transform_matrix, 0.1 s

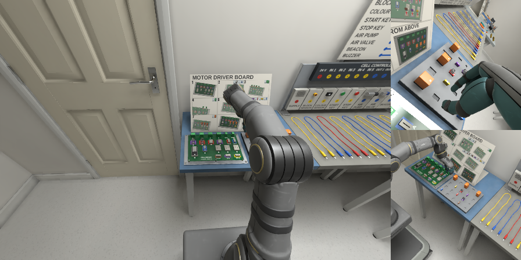R 502 -123 102, -1 -1 -100, -5 -100 1, 11, tips 13 23 104, 13 56 105, 6 37 63. Base. Camera 23 154 550, 74 -5 -67, -6 -100 0
matrix: 0.999 -0.046 -0.006 0.502 -0.046 -0.999 -0.005 -0.123 -0.006 0.006 -1.000 0.102; gripper: 0.011; thumb: 0.013 0.023 0.104; index: 0.013 0.056 0.105; middle: 0.006 0.037 0.063
base: 0.000 0.000 0.000

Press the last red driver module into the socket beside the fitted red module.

matrix: 0.999 -0.040 -0.006 0.496 -0.040 -0.999 -0.007 -0.190 -0.006 0.007 -1.000 0.093; thumb: 0.013 0.022 0.104; index: 0.013 0.055 0.105
